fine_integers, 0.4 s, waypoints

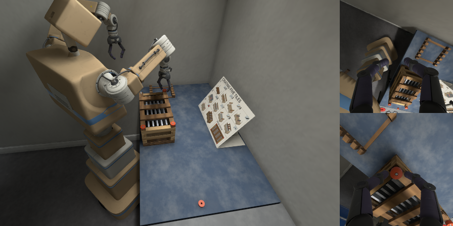R 468 -155 179, 0 -1 -100, 4 -100 1, 36, tips 0 -26 146, 0 26 147. L 380 209 350, 0 0 -100, 94 -34 0, 34, tips 0 26 146, 0 -25 146. Base. Camera -279 -758 821, 59 44 -68, 61 -79 2
46766,-15466,17900,31337,590,5,3562,0,-2618,14571,0,2604,14679,38032,20869,35022,25726,18031,-18,3415,0,2551,14585,0,-2524,14631,0,0,0

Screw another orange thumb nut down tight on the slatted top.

46791,-15480,17569,27819,14617,54,3535,0,-2626,14568,0,2615,14673,38023,20866,35000,25728,18030,-19,3415,0,2510,14540,0,-2463,14622,3,7,4
